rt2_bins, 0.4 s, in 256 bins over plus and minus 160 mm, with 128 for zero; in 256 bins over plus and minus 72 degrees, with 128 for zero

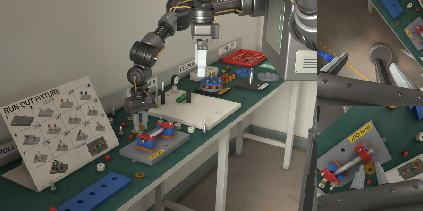R 589 -58 88, 0 0 -100, 79 61 0, 26. L 400 330 442, 0 0 -100, 0 -100 0, 110. Base. Camera 486 1482 781, 2 -93 -37, -100 -2 0

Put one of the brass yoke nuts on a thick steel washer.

0 127 128 124 128 128 128 255 128 128 128 128 128 128 0 128 128 128
